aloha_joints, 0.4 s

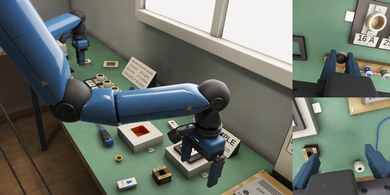R joints 30 19 81 0 -100 -30, 487 -450 121, 0 0 -100, 0 -100 0, 94. L joints 27 15 82 0 -98 -27, 482 422 101, 0 0 -100, 0 -100 0, 22. Torso joints 845. Base. Camera 73 -800 635, 48 72 -50, 84 -53 4
[0.472, 0.270, 1.432, -0.004, -1.704, -0.472, 0.23, 0.523, 0.324, 1.418, -0.001, -1.742, -0.523, 1.00, 0.845, 0.000, 0.000, 0.000]

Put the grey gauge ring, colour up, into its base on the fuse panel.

[0.300, 0.370, 1.288, 0.002, -1.657, -0.300, 0.00, 0.523, 0.323, 1.420, 0.000, -1.743, -0.523, 1.00, 0.845, 0.000, 0.000, 0.000]
